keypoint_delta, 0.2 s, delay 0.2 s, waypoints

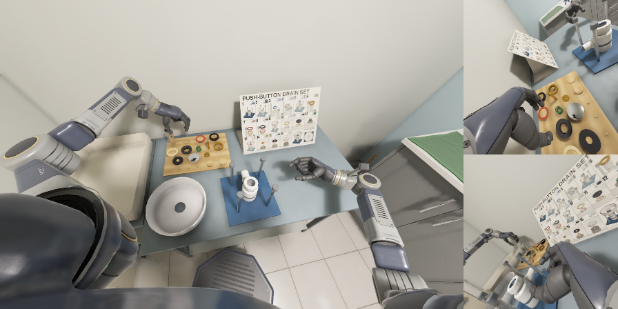R 247 513 322, -97 14 -21, -21 0 98, 28, tips 15 17 124, 15 76 125, 7 44 74, -10 40 66, -22 39 59. L -244 486 527, 0 100 -1, -93 0 -38, 52, tips 15 -13 125, 23 -80 125, 6 -81 125, -10 -40 66, -22 -39 60. Base. Head 13 52. Camera 664, 0 79 62, 100 0 0

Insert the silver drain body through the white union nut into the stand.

R500500500500500504501500496t500500501i500500500m500500500r500501499l500500500 L454516535514500487485500519t500500500i500500500m500501501r500500499l500500499 B500500500
